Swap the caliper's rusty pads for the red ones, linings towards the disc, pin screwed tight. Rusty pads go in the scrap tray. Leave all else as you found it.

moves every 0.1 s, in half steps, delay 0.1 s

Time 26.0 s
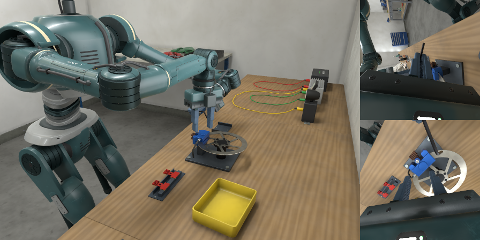C523 R518593451500600500587500549044e469541395 L510588475429537440541591508003e500569564

L479488469491478531500
L479488469489478530500
L480488470490478528500
L482488471491478527500
L486500477492482523500
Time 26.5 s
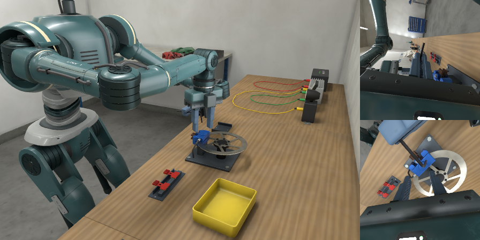C523 R518593451500600500587500549044e469541395 L505585466436513424514599505003e493577567

L490510483493488517500
L494510489495492511500
L496506494498496506500
hold
L498502499
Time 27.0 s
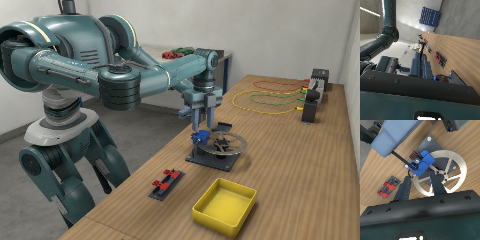C523 R518593451500600500587500549044e469541395 L502586462444500417500600500003e488582567

hold
hold
L499510502
L500518504
L501518503
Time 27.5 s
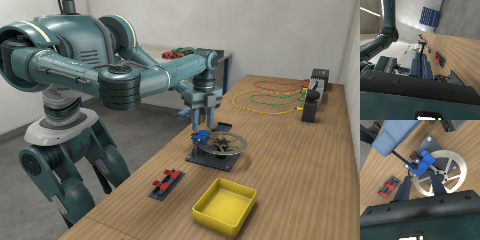C523 R518593451500600500587500549044e469541395 L502587462444500417500600500003e488583567

L500512500
L500508500
L500506500
L500504500
hold
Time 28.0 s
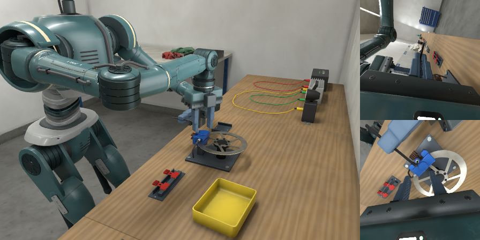C523 R518593451500600500587500549044e469541395 L502590463444500417500600500003e487583567

hold
hold
L500504500
L501506498500496500500
L499504493500486500500
L497504486502474501500
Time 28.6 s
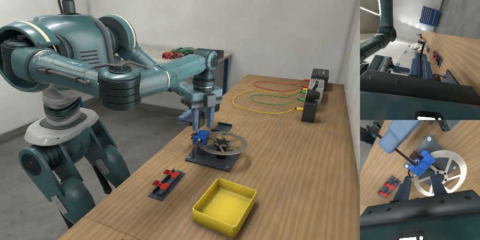C523 R518593452500600500587500549044e469541395 L502590462445500416500600500003e487584567

L498504484502468501500
L498502484501468503500
L501502483501468503500
L500504480502466501500
L501504477500466500500
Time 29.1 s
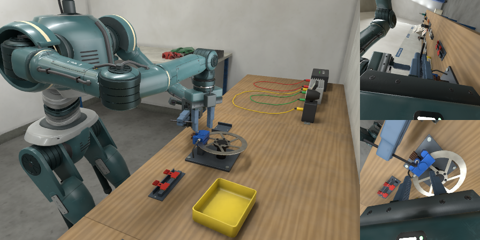C523 R518593452500600500587500549044e469541395 L501590459470500404500600500003e480586574

L501504477499466502500
L504502476501466503500
L504504476502466501500
L506504476502468501500
L508504477501468503500
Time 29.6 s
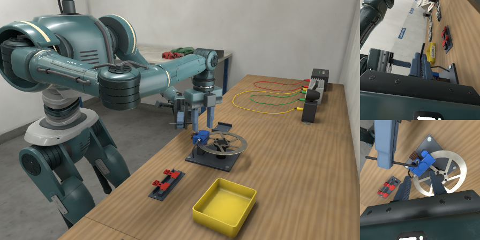C523 R518593452500600500587500549044e469541395 L502591454501500400501600500003e473588578

L509502480501468503500
L510502482499472502500
L507504490499484502500
hold
L501504498
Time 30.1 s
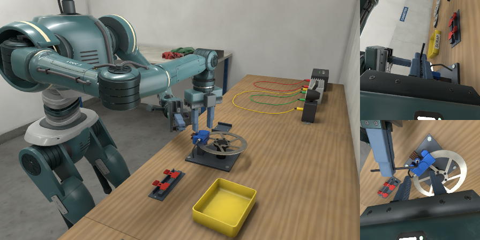C523 R518593451500600500587500549044e469541395 L504591451524499403501600500003e475587577

L501504498501500503500
hold
hold
L498500504496508500500
L496498509492514499500
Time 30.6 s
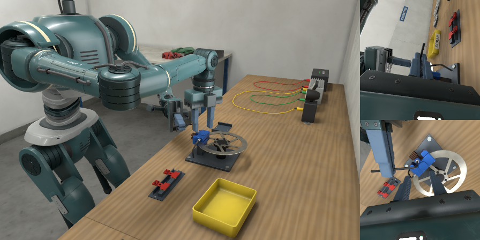C523 R518593451500600500587500549044e469541395 L504590451522499402501600499003e474589577

L498498510494510499500
L500496504
L502492501
L500488500
hold
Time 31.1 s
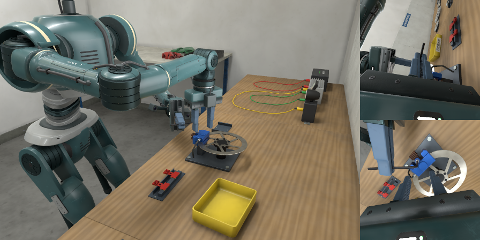C523 R518593451500600500587500549044e469541395 L503589452517496402501600496003e470591577

hold
hold
L500490500
L501484503501502498500
L506490511507512490500
L511500520514520482500
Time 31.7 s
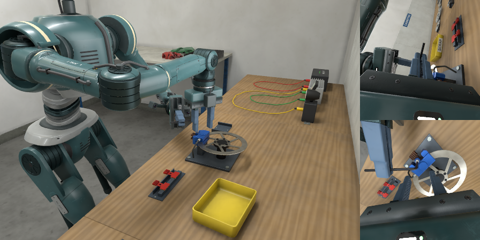C523 R518593451500600500587500549044e469541395 L503587452516496401502600497003e473588578

L513506525518524479500
L512506527519526480500
L514506528520526478500
R500500500500508500500 L515506526518526477500
R500500500500540500500 L515508526518524479500
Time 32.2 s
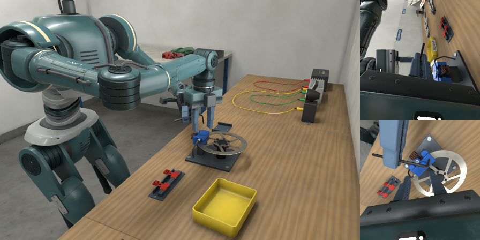C523 R518593451500600500587500549044e469541395 L507587458496511401520598510003e480580582

R500500500500576500500 L514508528518524479500
R500500500500594500500 L514508528518526477500
R498502504500592500469 L516508529520526478500
R489506519500558500500 L518508529520526478500
R480510537500522500500 L518508529518524479500
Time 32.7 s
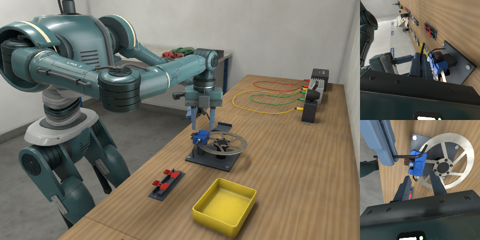C523 R518593452500600500599500488042e469543396 L510589466478530407541589519003e487572582

R482518536 L516508529518524479500
R490526522 L515510530518526477500
R497526507 L518510529520526478500
R499518502 L520510530520524478500
R499508502 L520510530518524479500
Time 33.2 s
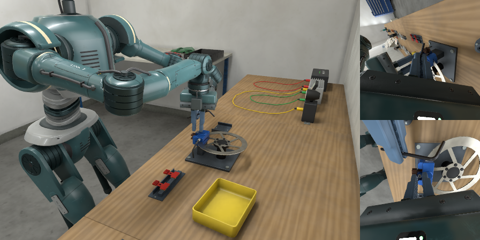C523 R515598458500600500598500479013e470546399 L515592475465553423564574521003e494565579

L519512532518526479500
L520514530518526477500
L520512530518526477500
L521512531518524479500
L523514534519524480500
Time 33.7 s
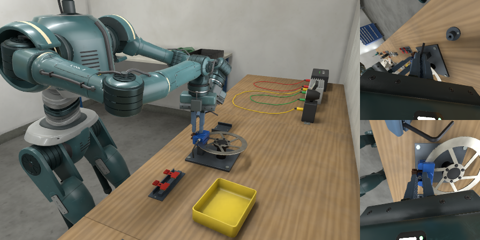C523 R515598458500600500598500478013e470546399 L520595482461570440580558516003e498561576

L523516534520524478500
L523514532518526477500
L523514532518526477500
L523514532518524477500
L523516532518524479500
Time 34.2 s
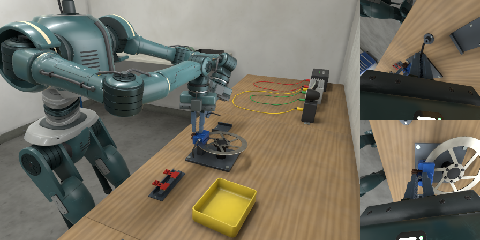C523 R515598458500600500598500478013e470546399 L526598491465586463592539505003e502557572

L525516533519524480500
L525516533519526480500
L525516533518526477500
L525516533518524477500
L525516533518524479500
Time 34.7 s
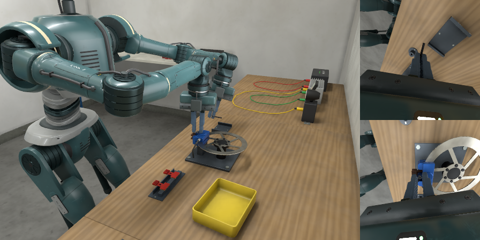C523 R515598458500600500598500478013e470546399 L532603501479597488597520486003e504553570

L526516531518526479500
L528514532518526477500
L526514531518524477500
L526514531518524479500
L522516525516520483500
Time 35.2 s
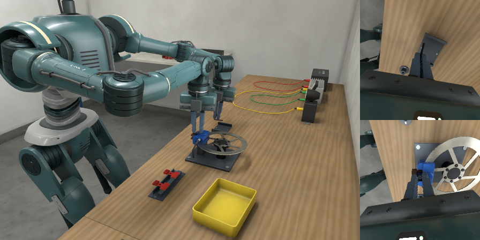C523 R515598458500600500598500478013e470546399 L539606508495600506595506468003e505551570

L518518519512514488500
L510516511508510492500
L506510507504506495500
L503506503502502496500
hold
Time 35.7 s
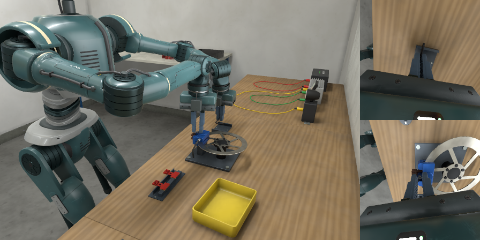C523 R515598458500600500598500478013e470546399 L542610513507598516590501456003e504551570

hold
hold
R500502500
R500500500500500500487
R500498500
hold
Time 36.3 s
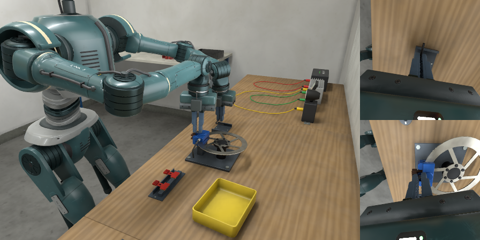C523 R515598458500600500598500478007e470546399 L543610513508598516590500456003e504551571

R500498500
R500498500500492500500 L500502500
R500498500500454500500 L500516500497500501500
R500498500500414500500 L501532498
R500498500500394500500 L500532500497500501500
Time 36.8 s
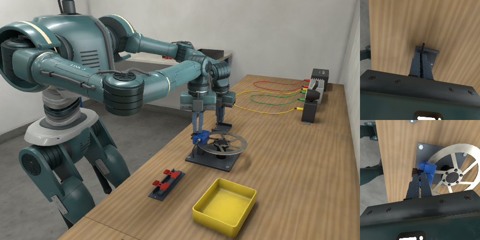C523 R515598458500600500600500501006e470546398 L543613513507599515590500456003e504552571

R500498500500390500500 L498520499
R500498500500390500500 L500508500
R500498500499390502500
R500498500499390502500
R500498500500390500500
